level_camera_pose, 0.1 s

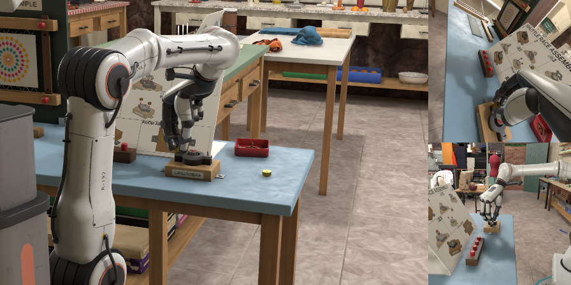R -75 457 1518, 0 100 0, -53 1 85, 11, tips 21 51 176, 34 82 178, 9 84 177, -15 61 79, -31 60 72. Base. Camera 1334, 1 29 96, 100 -3 0
R481614629500600500447501585011t500500500i500500500m500500500r500500500l500500500 B500500500

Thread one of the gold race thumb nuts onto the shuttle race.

R481614629500600499459501591000t503514496i499493498m500495498l501499501
